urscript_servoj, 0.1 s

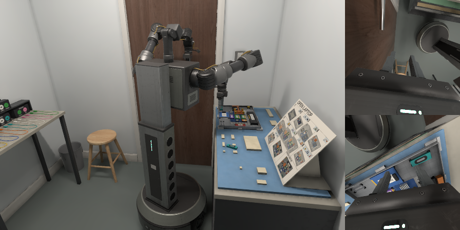R joints 105 29 -115 125 -68 1 82, 427 -201 880, 0 0 -100, 98 20 0, 67. L joints 134 14 -121 91 -72 42 93, 536 161 1123, 0 0 -100, -93 -37 -1, 38. Torso joints 690. Base. Camera -1061 -849 1509, 73 55 -40, 59 -81 -4
servoj([1.8282, 0.5032, -2.0035, 2.1835, -1.1941, 0.0098, 1.4274]) # right
rq_move(100) # right
servoj([2.3393, 0.2527, -2.1153, 1.5924, -1.2499, 0.7269, 1.6245]) # left
rq_move(168) # left
set_torso([0.690])
set_base([0.000, 0.000, 0.0000])

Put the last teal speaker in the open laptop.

servoj([1.8325, 0.5222, -2.0010, 2.2522, -1.2016, -0.0102, 1.5520]) # right
servoj([2.3413, 0.2526, -2.1161, 1.5910, -1.2510, 0.7289, 1.6223]) # left
set_base([0.000, 0.000, 0.0004])
